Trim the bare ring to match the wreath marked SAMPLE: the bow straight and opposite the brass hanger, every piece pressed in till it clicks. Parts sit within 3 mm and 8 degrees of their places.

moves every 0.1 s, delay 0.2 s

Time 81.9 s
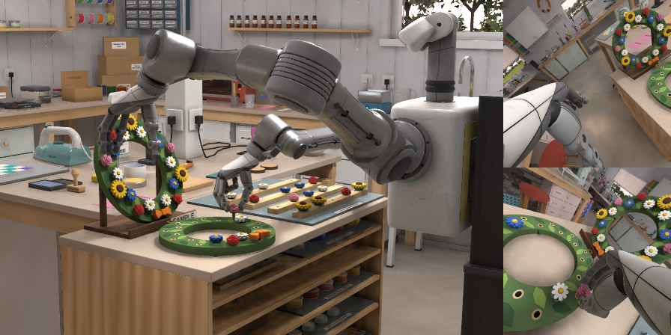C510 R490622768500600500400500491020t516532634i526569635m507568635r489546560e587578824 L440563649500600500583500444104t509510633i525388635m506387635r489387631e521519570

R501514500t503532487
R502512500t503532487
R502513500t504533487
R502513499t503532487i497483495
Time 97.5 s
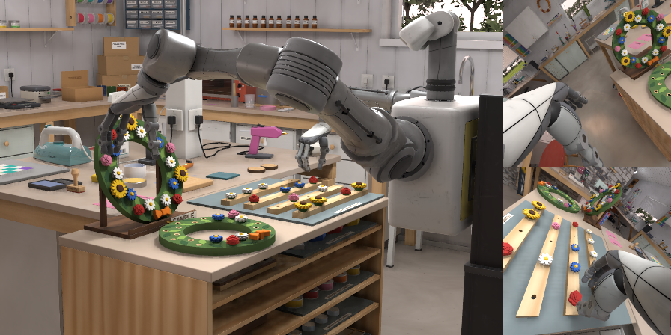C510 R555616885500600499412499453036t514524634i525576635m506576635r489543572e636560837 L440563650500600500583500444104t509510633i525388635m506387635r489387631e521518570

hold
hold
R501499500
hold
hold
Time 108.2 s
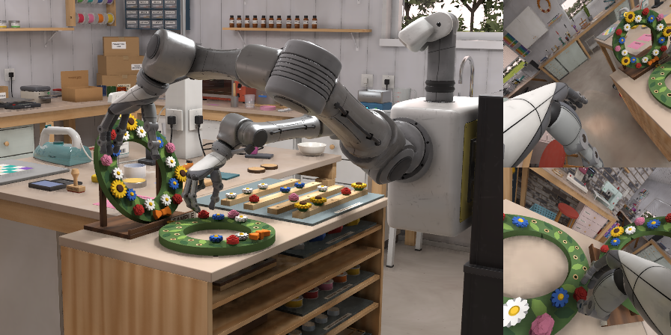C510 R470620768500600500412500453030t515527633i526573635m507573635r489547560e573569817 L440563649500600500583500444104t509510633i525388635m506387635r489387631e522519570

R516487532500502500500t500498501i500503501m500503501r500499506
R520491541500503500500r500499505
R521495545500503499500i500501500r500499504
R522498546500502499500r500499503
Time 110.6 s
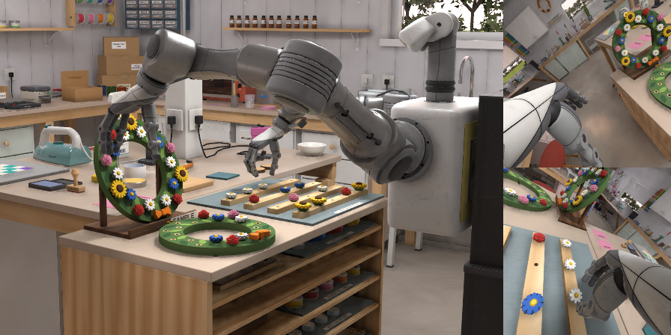C510 R513616863500600500404500472039t514523634i526578635m507578635r489543571e616562836 L440563649500600500583500444104t509510633i525388635m506387635r489387631e522519570

hold
hold
R500499499
hold
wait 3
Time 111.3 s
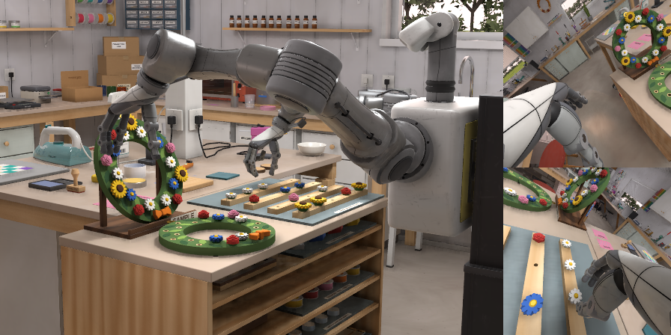C510 R513616863500600500404500472039t514523634i526578635m507578635r489543571e616562836 L440563649500600500583500444104t509510633i525388635m506387635r489387631e522519570

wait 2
R501508498
R501517497
R501520498
R501517499t500502500i500498500m500498500
R501511500t501506500i500495500m500495500
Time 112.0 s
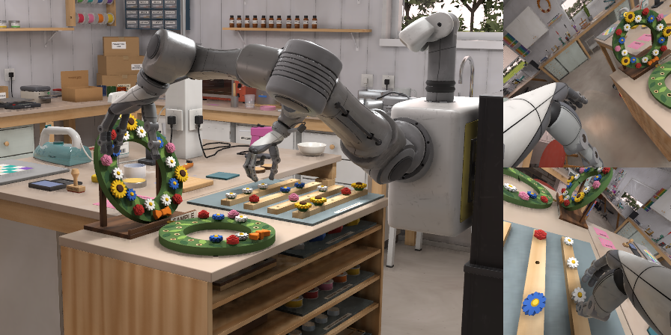C510 R513621862500600500404500472039t514523634i526578635m507578635r489543571e616564836 L440563649500600500583500444104t509510633i525388635m506387635r489387631e522519570

R501506500i500495500m500495500
R501502499t501505500i500495500m500495500
Rt501504500i500495500m500495500
Rt500499500i500495500m500498500
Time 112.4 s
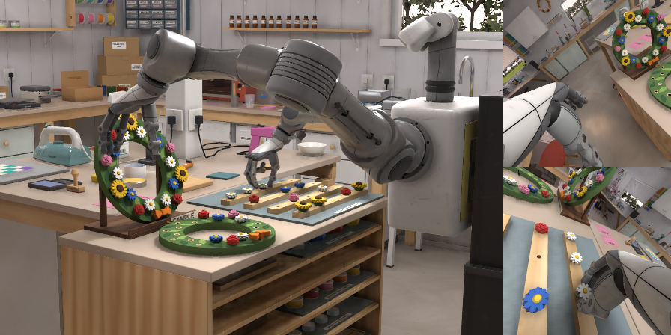C510 R513625862500600500404500472029t515528634i526573635m507573635r489543571e615567836 L440563649500600500583500444104t509510633i525388635m506387635r489387631e522519570

Rt501507498i499497499m500497499
Rt502521494i498492497m500492496r500501497
Rt504533488i498486495m499486494r500500497
R501494500t504535486i498484494m499484493r500500497
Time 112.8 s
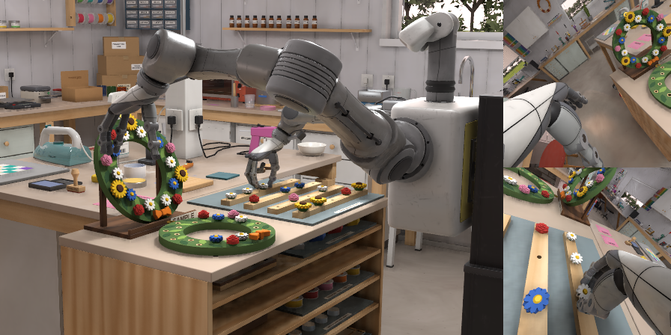C510 R513625862500600500404500472026t515529634i526571635m507571635r489543571e615567836 L440563649500600500583500444104t509510633i525388635m506387635r489387631e522519570

R501488499t504534486i498483494r500500497
R501480499t503533487r500500497
R501475498t503533487r500500497
R498476493t503533487r500501497e497489500
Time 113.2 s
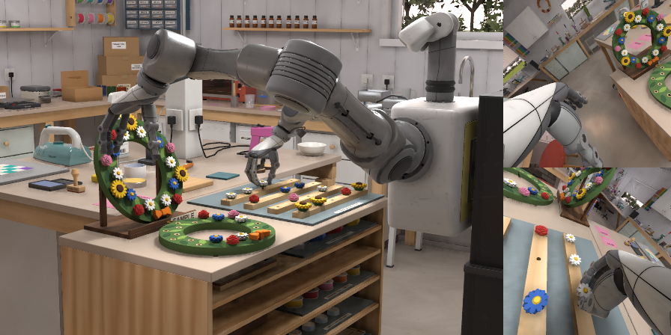C510 R513623862500600500404500472022t516532634i526571635m506570635r489544567e616566836 L440563650500600500583500444104t509510633i525388635m506387635r489387631e522519570

R495481485t503533487r500501497e496488500
R489485473t503533487r500501497
R484488462t503533487
R481493456t503533487r500501498
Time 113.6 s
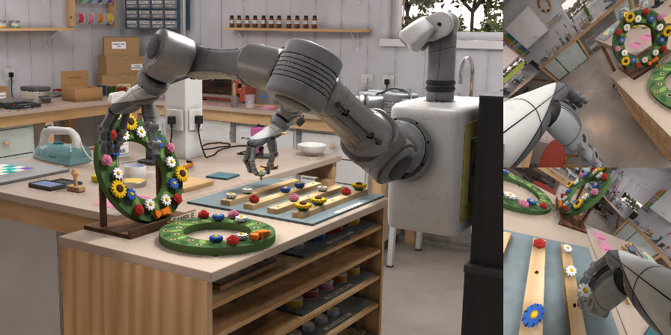C510 R511613858500600500404500472022t515532634i527570635m506570635r489545563e616561836 L440563649500600500583500444104t509510633i525388635m506387635r489387631e522519570

R480497454t503533486i497482494r499502499
R480499453t503533486
R480499453t503533487e484499496
R480499453t503532487i496482494
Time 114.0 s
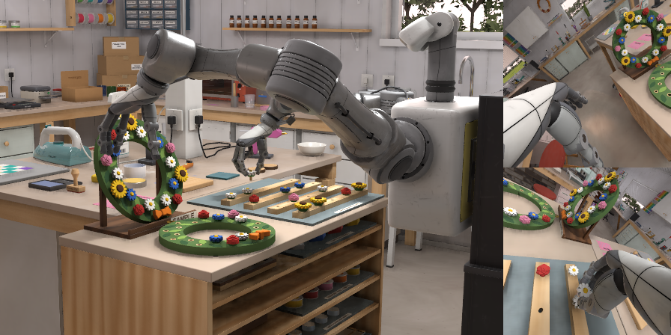C510 R502611839501600501404501472022t516532634i527570635m506570635r489546560e613560836 L440563649500600500583500444104t509510633i525388635m506387635r489387631e522519570

R480499453t503532487
R480500453t503533487
R480499453t503532487
R481499453t503532487e474502490
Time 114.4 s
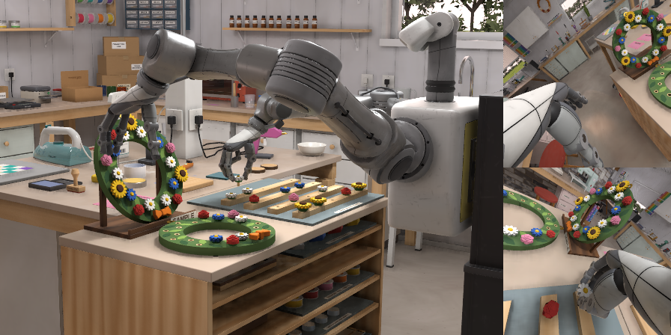C510 R492611818501600500404501472022t516532634i526571635m506570635r488547560e605560834 L440563649500600500583500444104t509510633i525388635m506387635r489387631e522519570

R481499454t502532487e472502488
R481499454t502532487e471504487 Le496505500
R481500454t502532487e471506485
R481500454t502532487e469504483
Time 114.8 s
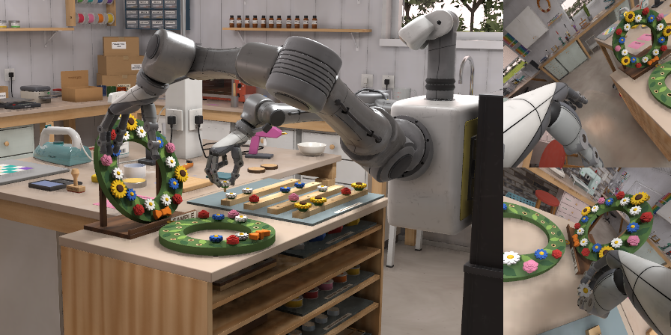C510 R483610798501600500404501472022t516532634i526571635m506570635r488547560e593561829 L440563649500600500583500445104t509510633i525388635m506387635r489387631e522518570

R480497454t502532487
R481501454t502532487
R481501455t502532487
R483505458t502532487
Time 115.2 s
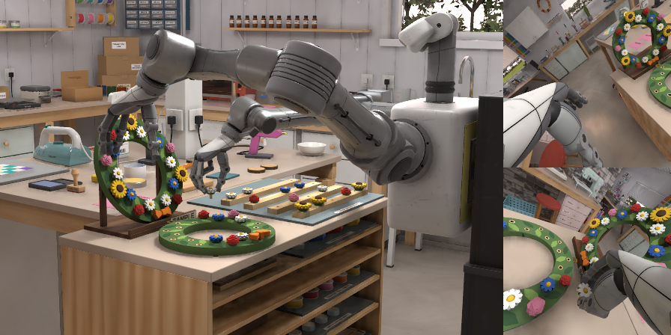C510 R474611780501600500404501472022t516532634i526571635m506570635r488547560e580562822 L440563649500600500583500444104t509510633i525388635m506387635r489387631e522519570

R485507463t502532487
R490507475t502532487
R495506487t502532487
R500503495t502532487
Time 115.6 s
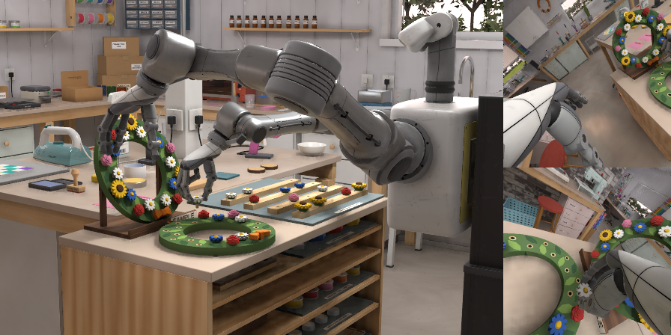C510 R465614760501600500404501472022t516532634i526571635m506570635r488547560e567565813 L440563649500600500583500444104t509510633i525388635m506387635r489387631e522519570

Rt501532487
Rt501532487
R501499500500499501500t501532487
Rt501532487
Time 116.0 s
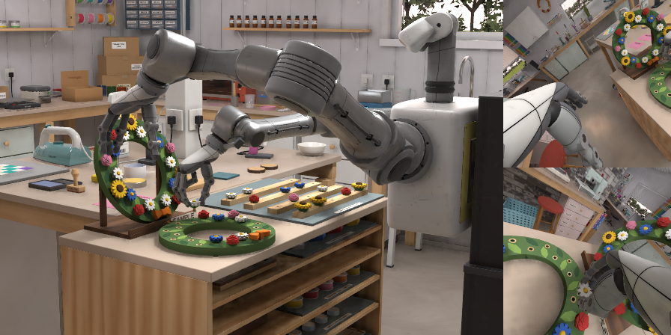C510 R464615758500600500404500472022t516532634i526571635m506570635r488547560e565566811 L440563649500600500583500444104t509510633i525388635m506387635r489387631e522519570

Rt501532487
R502499501t501532487
Rt501532487
R502499501t501532487
R503499501t501532487
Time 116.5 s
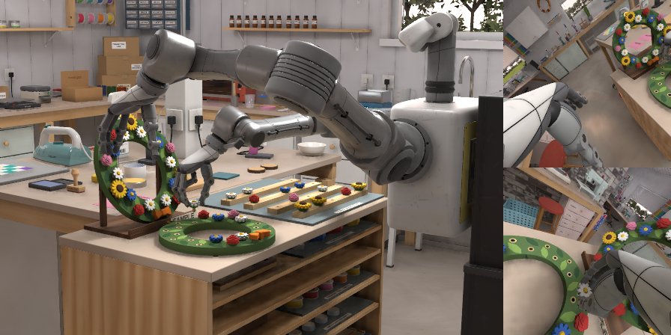C510 R464615758500600500404500471022t516532634i526571635m506570635r488547560e565567811 L440563649500600500583500444104t509510633i525388635m506387635r489387631e522519570

Rt501532487
Rt501532487
Rt500532487
Rt500532487
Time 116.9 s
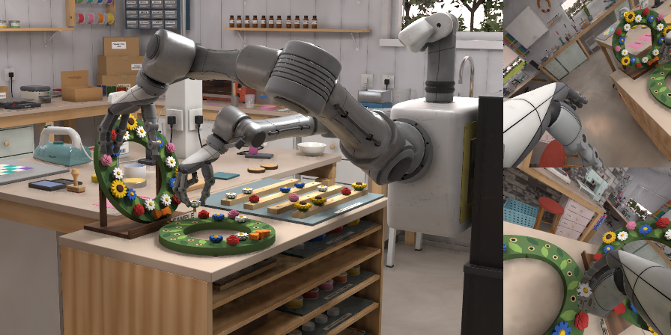C510 R465615758500600500404500471022t516532634i526571635m506570635r488547560e566567811 L440563649500600500583500444104t509510633i525388635m506387635r489387631e522519570

Rt500532487
Rt500532487
Rt500532487
Rt500532487
Rt500532487
R501501501t500532487
R502508501t500532487
R502514501t500532487
R502515500t500532487e499507498
R501513500t499532487
R501510500t499532487m500485494
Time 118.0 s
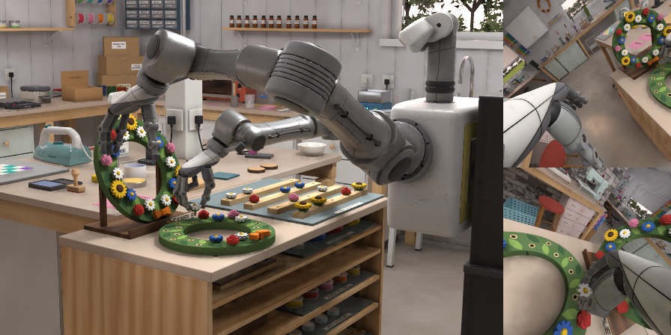C510 R465618759500600500404500471022t516532634i526571635m506570635r488547560e566569811 L440563649500600500583500444104t509510633i525388635m506387635r489387631e522519570

R502510500t499532487
R502511501t499532487
R501512501t499532487
R501510501t499532487
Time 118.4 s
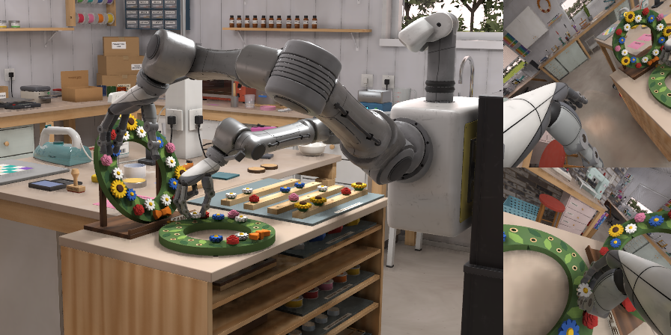C510 R465623758500600500404500471022t516532634i526571635m506570635r488547560e566571811 L440563649500600500583500444104t509510633i525388635m506387635r489387631e522519570

R502512501t499532487
Rt499532487
R502511501t504533487i497483495m500485494
Rt504533487
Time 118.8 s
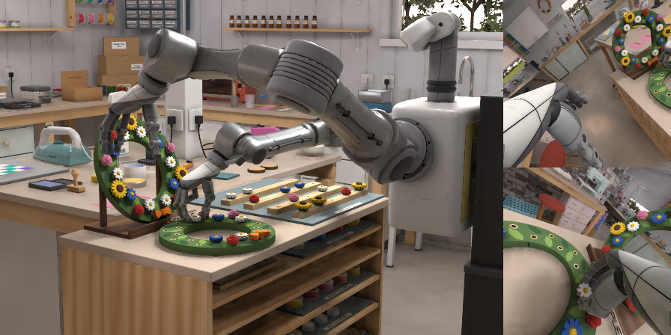C510 R465626758499600500404499471022t515532634i526570635m506570635r488547560e566573810 L441563649500600500583500444104t509510633i525388635m506387635r489387631e521519570

Rt504533487
R502509501t502521494i499490497m500491497
R502504501t500504499i500498499m500498499
R502500501t500499500i500501500m500501500
R502499500
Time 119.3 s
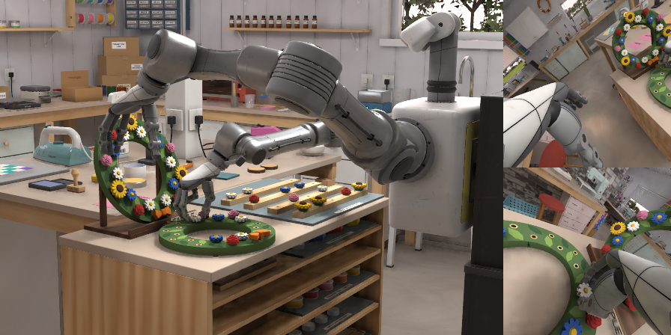C510 R465626758499600500404499471022t515531634i526571635m506570634r488547560e566574810 L440563649500600500583500444104t509510633i525388635m506387635r489387631e521520570

R502497500t500500499i499501500
R502493500t500500499m500501500
R502488500t500497500i500504500m500504500
R502481500t499497500
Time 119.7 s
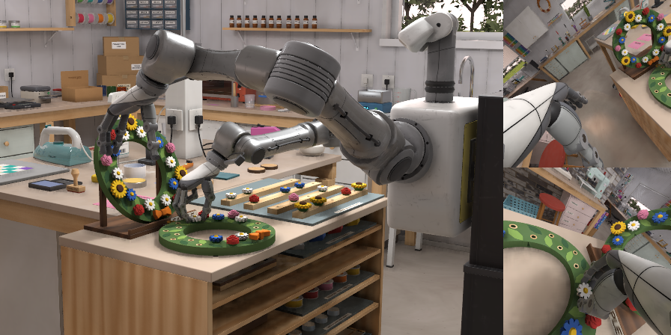C510 R464626759500600500404500471027t515529634i526573635m506571635r488547560e566573810 L440563649500600500583500444104t509510633i525388635m506387635r489387631e521519570

R504477502t499496500i500504500m500504500r500499502
R511478506500498500500t499494500i500506500m500506500r500498505
R520481511500494500500t499491500i500508500m500509500r500499506
R533486519499492500500t498491501i500508500m500509501r501499506e526488523
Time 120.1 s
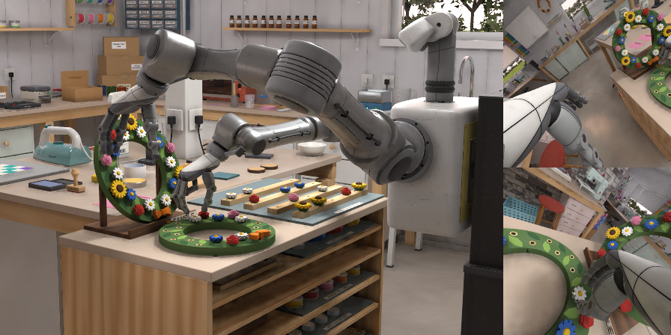C510 R465619759500600500404500471034t515526633i526577635m506576635r488547561e567569811 L440563649500600500583500444104t509510633i525388635m506387635r489387631e522519570

R543491525499491499500r501499505e536490528
R548495528500489499500r500498504e540491528
R549498528500489499500
R549500528500489499500
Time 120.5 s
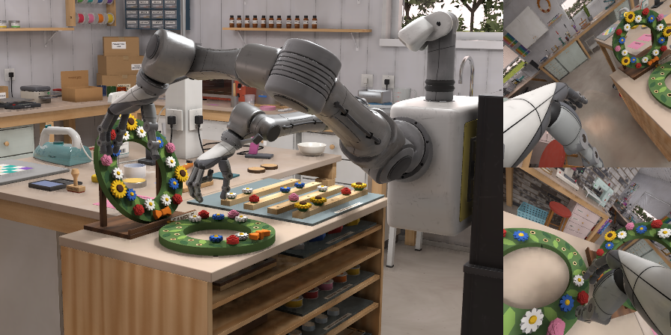C510 R478613766499600500408499461054t513515634i526586635m506586636r489544569e578564821 L440563649500600500583500444104t509510633i525388635m506387635r489387631e522518570

R549500528500489499500
R550500529499489499500
R550500529499489499500
R550500529500489499500
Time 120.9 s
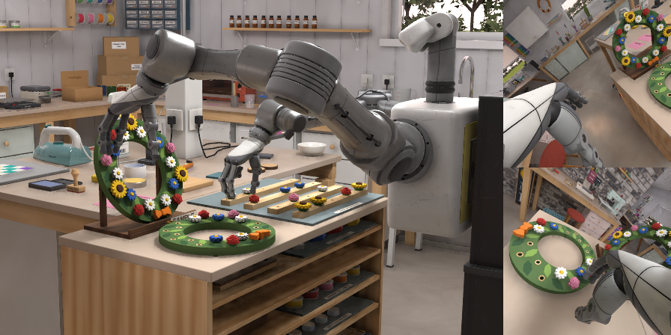C510 R499612778499600501416500446055t513515634i526586635m506586636r489543571e599561832 L440563649500600500583500444104t509510633i525388635m506387635r489387631e522519570

R549500528500489498500e545488508
R549500528499489498500e543486505
R549500528499489499500
R550500529500489499500
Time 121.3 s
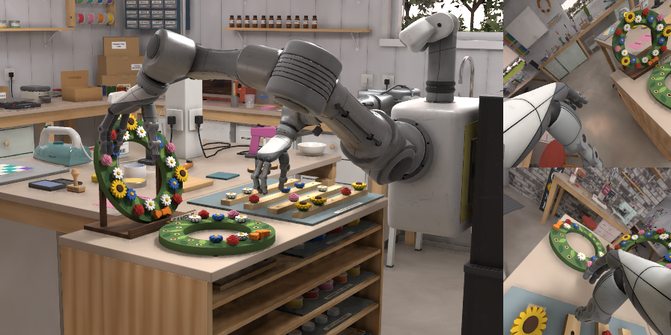C510 R517612788499600501424499435055t513515634i526586635m506586636r489543571e621557837 L440563649500600500583500444104t509510633i525388635m506387635r489387631e521519570

R549502528500489499500
R544504525500490499500
R536505521500492498500
R525505514500494498500
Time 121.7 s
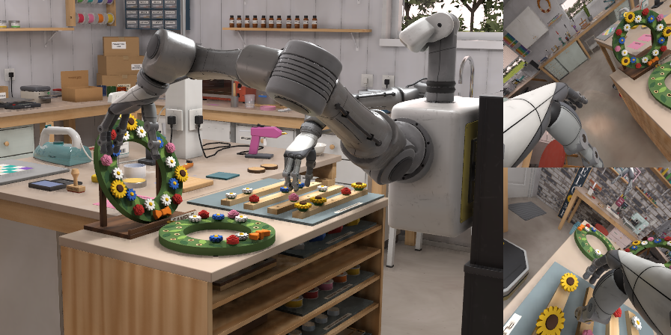C510 R541613802499600500437499422055t513515634i526586635m506586636r489543571e641553837 L440563649500600500583500444104t509510633i525388635m506387635r489387631e521519570

R514504508
R506502503500499499500
hold
hold
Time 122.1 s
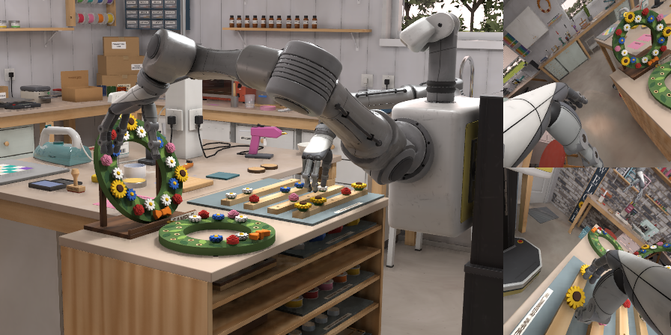C510 R552615808499600500444500417055t513515634i526586635m506586636r489543571e650551835 L440563649500600500583500444104t509510633i525388635m506387635r489387631e521520570

hold
hold
hold
R500500499
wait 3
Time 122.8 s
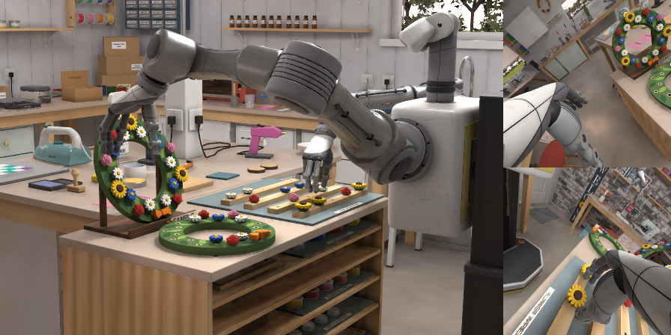C510 R552615808500600500445500417055t513515634i526586635m506586636r489543571e649551835 L440563649500600500583500444104t509510633i525388635m506387635r489387631e521520570

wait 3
R500508499
R500516498
R500519498
R501517499t500503500i500498500m500498500e497505501
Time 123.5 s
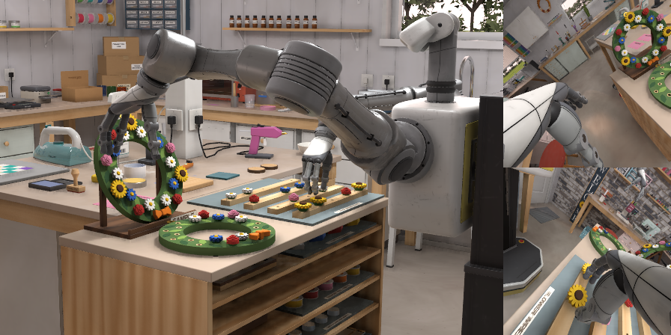C510 R552618808500600500445500417055t513515634i526586635m506586636r489543571e649552836 L440563649500600500583500444104t509510633i525388635m506387635r489387631e521519570

R501511500t501506500i500495500m500495500
R501506499m501495500
R501503499t501505500i500495500m501495500
Rt501504500i500495500m500494500
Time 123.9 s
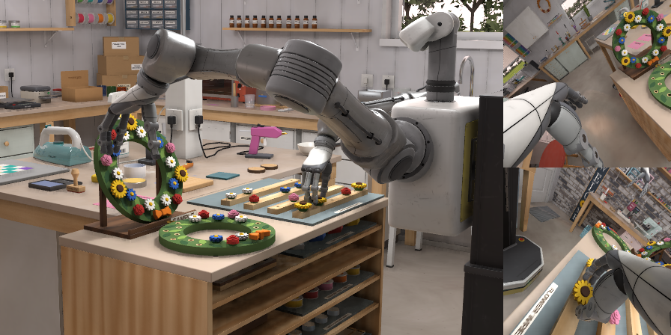C510 R552624808500600500445500417050t513518634i526584635m506584636r489543571e648554836 L440563649500600500583500444104t509510633i525388635m506387635r489387631e521519570

Rt501504500i500496500m500494500
Rt500500499i500501500m500499500
Rt501514497i499495499m500494497r500501499
R501498500t502527493i499488497m499488495r500500497
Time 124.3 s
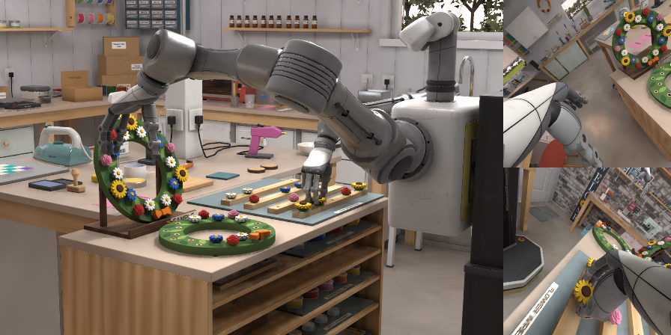C510 R552625807500600500445500417041t514521634i526579635m507578636r489543571e648555836 L440563649500600500583500444104t509510633i525388635m506387635r489387631e521519570

R501494500t503535489i498483496m499483494
R501488500t503534489r500500497
R501481499t503534489i498482496m500482494r500500497
R500476499t503534489r500500497
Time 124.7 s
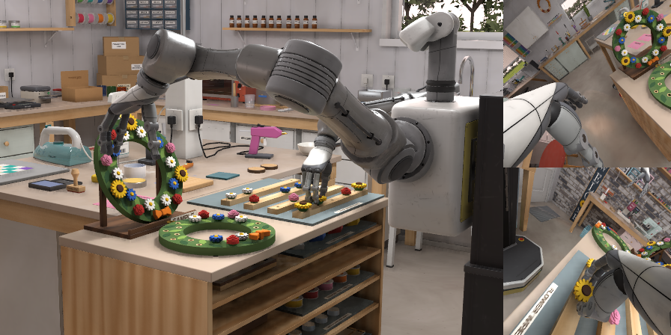C510 R552623808500600500445500417038t514524633i525578635m506578635r489543568e648554836 L440563649500600500583500444104t509510633i525388635m506387635r489387631e521519570

R494477496t503534489r500501497
R485481491t503534489r500501497
R472487484499499500500t503534489m499483494r500501497
R461491479t503534489
